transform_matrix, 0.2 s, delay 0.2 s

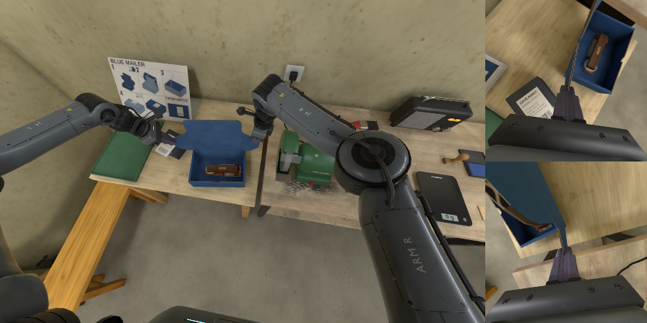R 612 20 210, 2 14 -99, 99 -10 1, 2. L 553 375 195, 19 -44 -88, -92 -40 0, 2. Base. Camera 220 10 832, 41 7 -91, 16 -99 0
right matrix: 0.099 0.995 0.021 0.612 0.985 -0.101 0.137 0.020 0.138 0.007 -0.990 0.210; gripper: 0.002
left matrix: 0.348 -0.917 0.195 0.553 -0.806 -0.399 -0.438 0.375 0.479 -0.005 -0.878 0.195; gripper: 0.002
base: 0.000 0.000 0.000

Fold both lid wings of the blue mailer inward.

right matrix: 0.457 0.887 0.061 0.592 0.879 -0.461 0.121 0.025 0.135 -0.002 -0.991 0.210; gripper: 0.000
left matrix: 0.616 -0.708 0.346 0.529 -0.619 -0.706 -0.343 0.359 0.487 -0.003 -0.873 0.195; gripper: 0.000
